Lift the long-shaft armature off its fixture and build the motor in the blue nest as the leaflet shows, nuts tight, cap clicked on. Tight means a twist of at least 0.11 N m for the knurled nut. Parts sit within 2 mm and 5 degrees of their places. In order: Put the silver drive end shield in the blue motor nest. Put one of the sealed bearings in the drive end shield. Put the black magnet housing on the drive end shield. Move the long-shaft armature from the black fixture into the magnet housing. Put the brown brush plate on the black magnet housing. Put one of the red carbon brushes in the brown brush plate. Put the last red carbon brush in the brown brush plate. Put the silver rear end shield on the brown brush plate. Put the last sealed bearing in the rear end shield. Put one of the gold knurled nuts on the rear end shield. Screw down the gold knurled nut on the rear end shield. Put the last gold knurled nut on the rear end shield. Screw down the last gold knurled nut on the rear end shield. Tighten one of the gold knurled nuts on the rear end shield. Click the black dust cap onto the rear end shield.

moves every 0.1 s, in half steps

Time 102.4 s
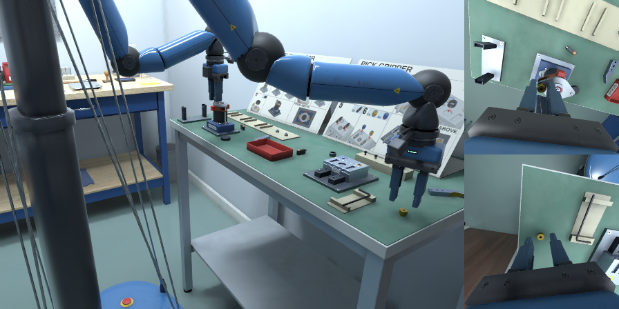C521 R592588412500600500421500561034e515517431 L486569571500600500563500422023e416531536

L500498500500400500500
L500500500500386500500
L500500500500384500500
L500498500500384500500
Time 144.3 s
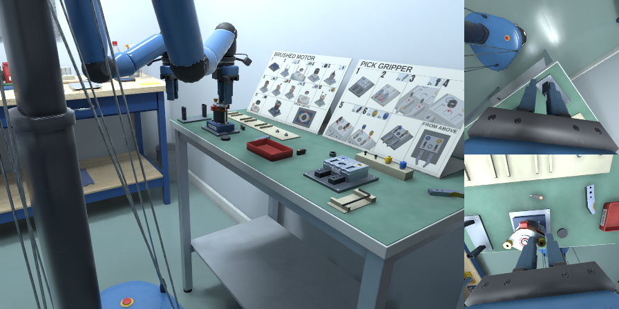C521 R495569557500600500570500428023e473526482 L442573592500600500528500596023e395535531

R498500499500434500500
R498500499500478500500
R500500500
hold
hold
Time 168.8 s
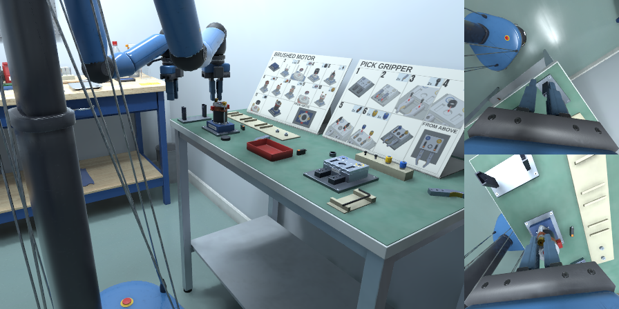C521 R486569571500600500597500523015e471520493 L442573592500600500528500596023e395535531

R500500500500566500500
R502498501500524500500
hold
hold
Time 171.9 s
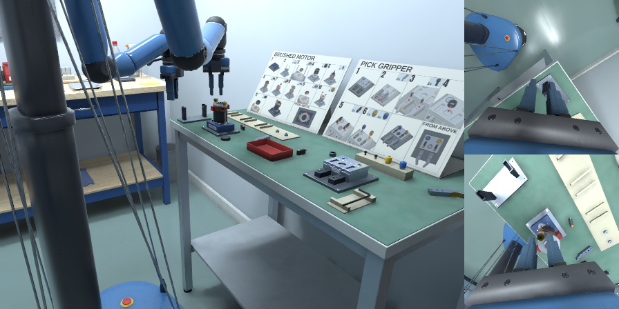C521 R487563570500600500599500513022e472520493 L442572592500600500528500596023e395535531

R556488464500446500540 L530476468500512500500
R567502457500434500540 L552482446503522499500
R573512453500430500527 L567488432503526497500
R575514454500430500500 L571492429501526496500
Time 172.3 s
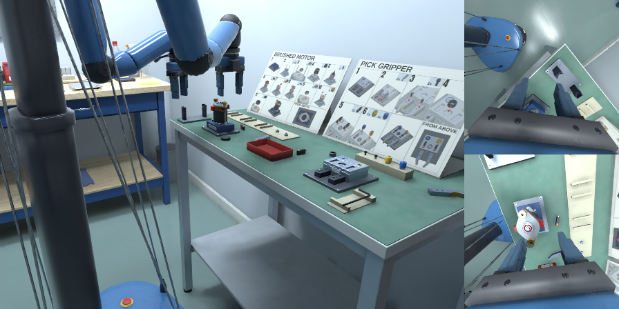C521 R501562561500600501583499556069e476523487 L453568581501600502542498591052e396535529

R572514455498428499500 L569492428501526498500
R572514457498428499500 L569490428501528498500
R572514457500428500500 L570490431501528496500
R572514457500428500500 L570490431499528496500
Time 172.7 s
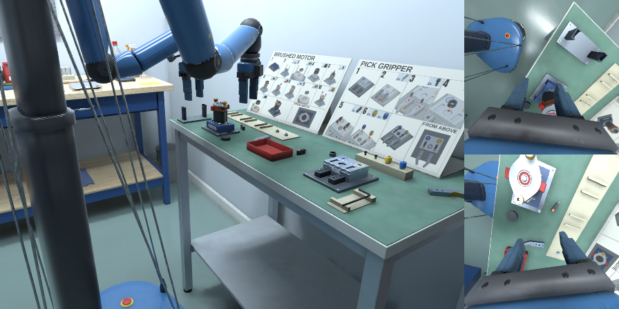C521 R517566551500600500540500591069e482525482 L468566565503600503560496580052e400535529

R572512455500428500500 L571490429499528497500
R572514455500428500500 L571492427500528500500
R572514455501430498500 L571492429500528500500
R572514455499430497500 L570492431497528501500
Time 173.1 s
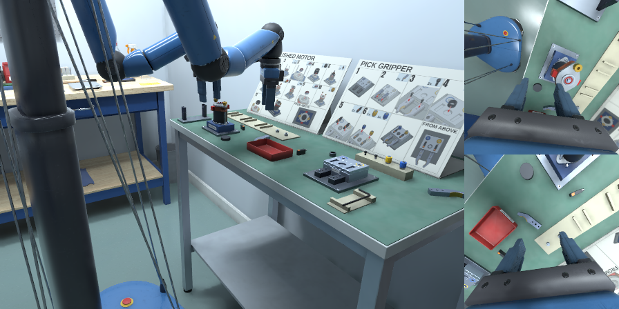C521 R534569541500600501487499599069e487525478 L484565549504600502575496566052e409533529

R570514456498428499500 L564504437497526503500
R569512458500430500500 L549526449498520506500
R559510463501442498500 L532548469498512506500
R543508472501456498500 L515560486
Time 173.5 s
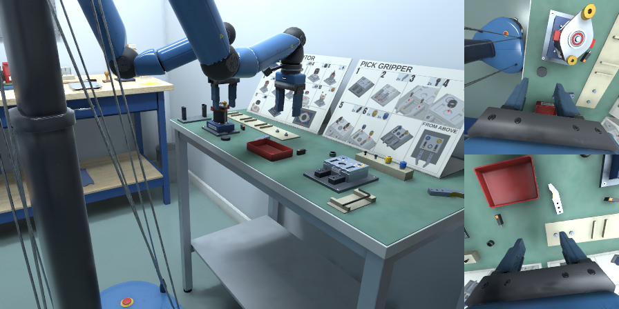C521 R549572532500600500440500580069e493524475 L495570538500600500585500553052e418531527

R524504485500474500500 L503566497
R508500494498490499500 L497568501
L497562501
L498550499
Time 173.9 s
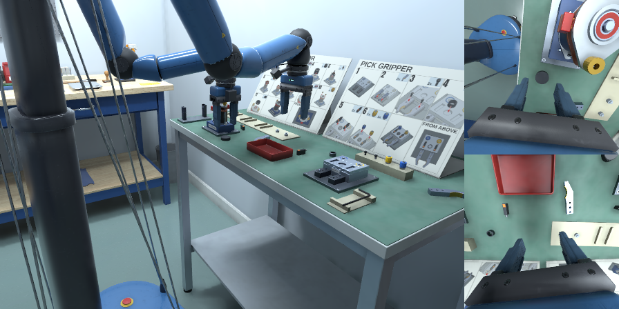C521 R552572530500600500431500572069e495523475 L495585538500600500585500553052e417531527

L500532500
L500514500
L500502500
hold
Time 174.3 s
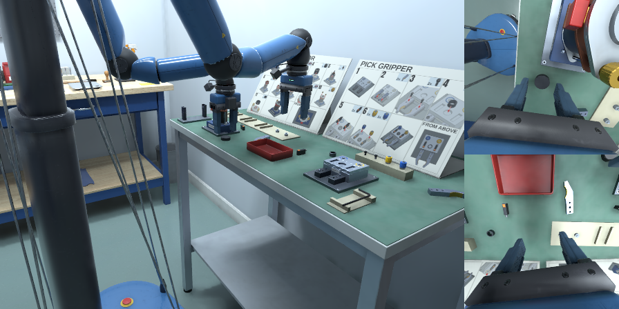C521 R552572530500600500431500572069e495523475 L495589538500600500585500553052e416532527

hold
L500512500
L503526499
L503528499
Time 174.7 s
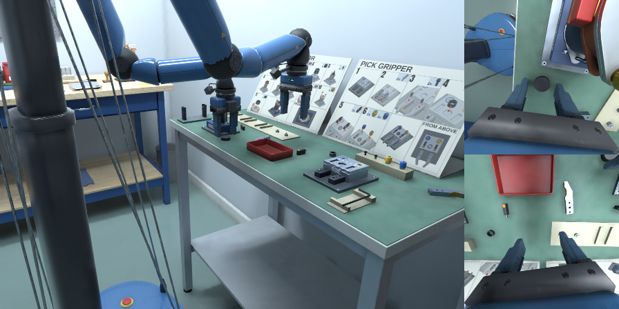C521 R552572530500600500431500572069e495523475 L496593538500600500585500553052e416531527

L501524498500500500472
L500514500
hold
hold
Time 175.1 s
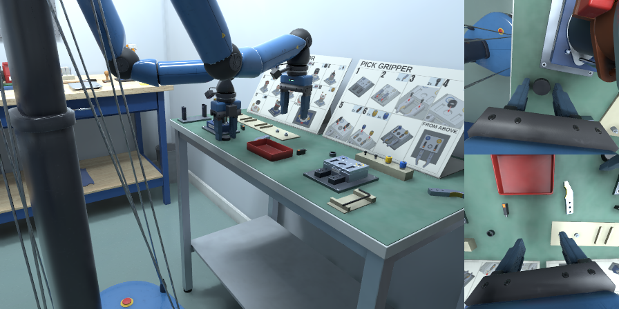C521 R552572530500600500431500572069e495523475 L496596538500600500585500553047e417531527

hold
hold
L498494499
L500474500
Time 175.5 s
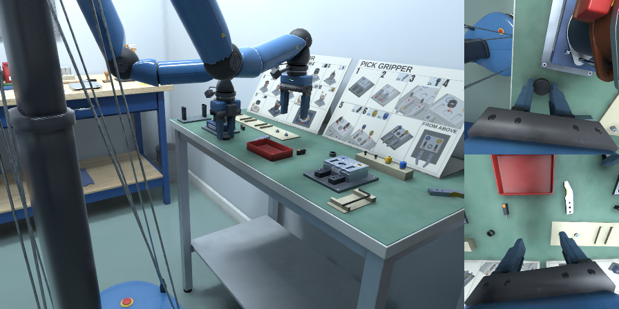C521 R552572530500600500431500572069e495523475 L496595538500600500585500553033e416531527

L500450500
L500422500
L499402504
L495396520500494500500
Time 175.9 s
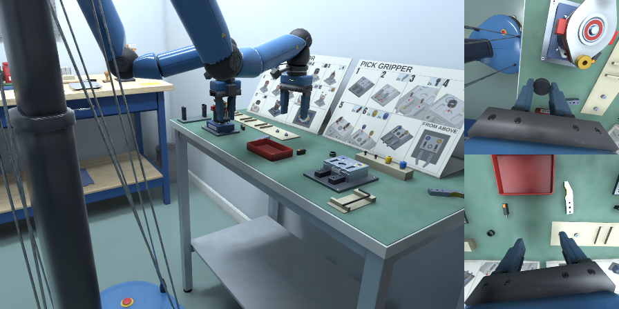C521 R552572530500600500431500572069e495523475 L496579538501600500585500553033e417531527

L491404539500484500500
L487418563501476492500
L482432583503468484500
L479444588506464483500
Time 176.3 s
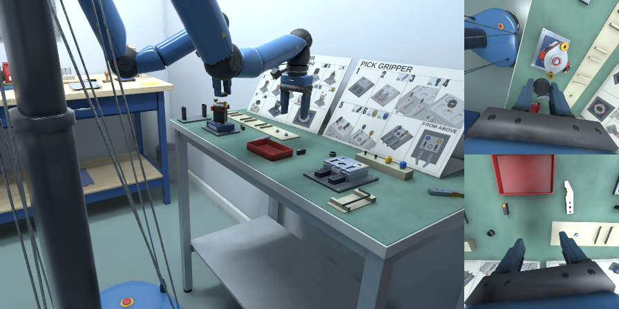C521 R552572530500600500431500572069e495523475 L492559553509600502571492570033e417531531

L480456584505466485500
L487500557499478502500
L495546526494492519500
L502560507494498519500
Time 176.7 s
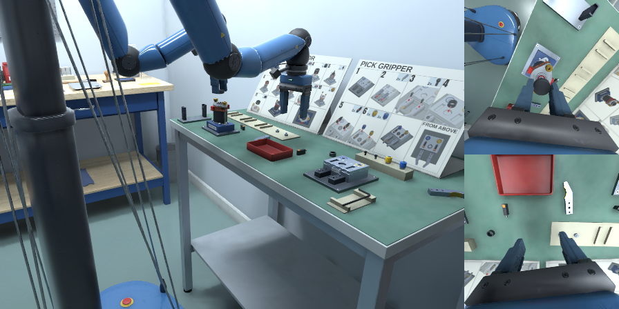C521 R552572530500600500431500572069e495523475 L490562564504600501562496579033e418530535

L502550501495500513500
L500526500
L498506499
hold
